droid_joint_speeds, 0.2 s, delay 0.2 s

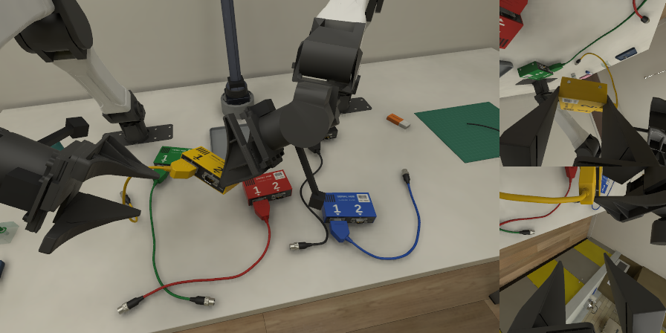R joints -3 27 62 75 37 -12, 460 -191 217, 21 79 -57, -39 61 70, 56. L joints 34 25 82 48 37 -94, 393 -61 140, -24 -81 -54, 69 -53 48, 60. Camera 706 -84 499, -67 11 -73, 19 98 -3

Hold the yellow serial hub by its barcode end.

[0.00, 0.08, 0.15, 0.19, -0.31, -0.16, 0.25, 0.00, 0.00, 0.00, 0.00, 0.00, -0.03, 0.34]
